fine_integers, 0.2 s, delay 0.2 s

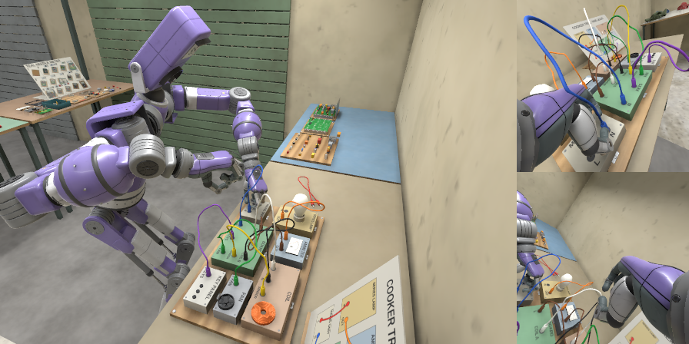R 365 -386 296, 44 14 -89, 82 35 46, 4, tips 18 32 106, 18 59 107, 6 44 73, -10 40 65. L 410 -155 53, -20 -18 -96, -49 87 -6, 14, tips 17 -26 107, 17 -67 107, 6 -43 74, -10 -40 66. Base. Camera 395 -999 694, 5 86 -50, 100 -5 1
36548,-38559,29618,15557,23204,5322,435,1757,3199,10566,1842,5907,10681,626,4362,7309,-975,3998,6544,41034,-15477,5339,7294,-27965,1774,1417,1725,-2622,10668,1726,-6734,10742,620,-4344,7363,-1005,-4027,6591,0,0,0

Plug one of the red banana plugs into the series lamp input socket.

40019,-36177,31503,15633,23341,3290,531,1757,3132,10626,1786,6057,10799,600,4286,7430,-976,3998,6674,41990,-14948,6103,7298,-27967,1777,1371,1715,-2718,10680,1696,-6738,10729,658,-4354,7318,-1005,-4063,6575,1,1,0
